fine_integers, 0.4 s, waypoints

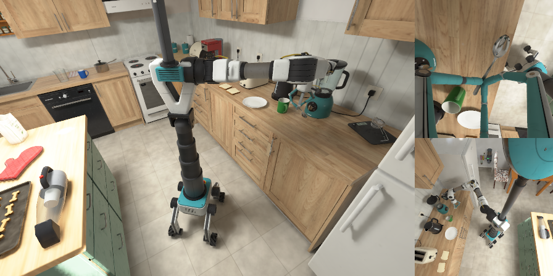R 250 -675 141, 10 8 -99, -33 94 4, 1, tips 0 -9 165, 4 3 167, -4 4 167. Base. Camera -865 -407 763, 76 22 -62, 23 -97 -7
25038,-67507,14102,-5033,29910,911,89,0,-946,16533,432,312,16674,-444,364,16690,0,0,0

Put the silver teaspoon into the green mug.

40886,-65011,17452,-2342,25900,3341,0,0,-105,16092,-558,-368,15973,608,-332,15933,-1,-20,0
